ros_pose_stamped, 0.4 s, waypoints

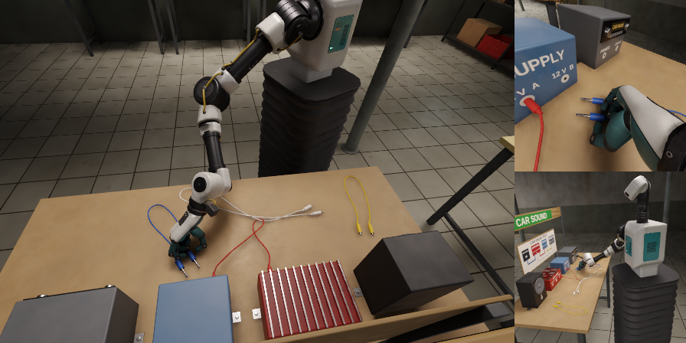R 312 -721 9, 44 -5 -89, -11 -99 0, 15, tips 17 26 107, 17 68 108, 7 44 74, -10 40 66, -21 39 59. Base. Camera 657 -738 716, -55 39 -74, 55 84 3
pose: {position: {x: 0.3119, y: -0.7210, z: 0.0086}, orientation: {x: 0.972, y: -0.054, z: 0.230, w: 0.015}}
gripper: {position: 0.0148}
thumb: {thumb_x: 0.0173, thumb_y: 0.0259, thumb_z: 0.1065}
index: {index_x: 0.0175, index_y: 0.0676, index_z: 0.1078}
middle: {middle_x: 0.0066, middle_y: 0.0438, middle_z: 0.0736}
ring: {ring_x: -0.0099, ring_y: 0.0399, ring_z: 0.0660}
little: {little_x: -0.0211, little_y: 0.0391, little_z: 0.0592}
base: {forward: 0.0000, left: 0.0000, turn_left: 0.000}

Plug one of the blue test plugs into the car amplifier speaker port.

pose: {position: {x: 0.3102, y: -0.7123, z: -0.0011}, orientation: {x: 0.972, y: -0.052, z: 0.230, w: 0.011}}
gripper: {position: 0.0151}
thumb: {thumb_x: 0.0173, thumb_y: 0.0258, thumb_z: 0.1065}
middle: {middle_x: 0.0066, middle_y: 0.0437, middle_z: 0.0732}
ring: {ring_x: -0.0100, ring_y: 0.0398, ring_z: 0.0661}
little: {little_x: -0.0216, little_y: 0.0396, little_z: 0.0588}
